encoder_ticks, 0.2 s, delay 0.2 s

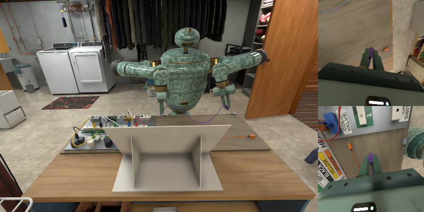R joints 119 50 -101 110 135 -106 4, 489 -228 144, -2 1 -100, -100 3 2, 12. L joints 122 31 -106 113 122 -109 77, 501 156 144, 23 24 -94, 58 75 33, 12. Torso joints 228. Base. Camera 1246 -310 537, -90 8 -43, 10 99 -3
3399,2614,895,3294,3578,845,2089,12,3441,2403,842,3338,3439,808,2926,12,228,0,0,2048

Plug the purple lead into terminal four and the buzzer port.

3322,2763,1027,3291,3672,986,1863,0,3485,2447,886,3511,3266,936,3309,0,226,0,0,2048
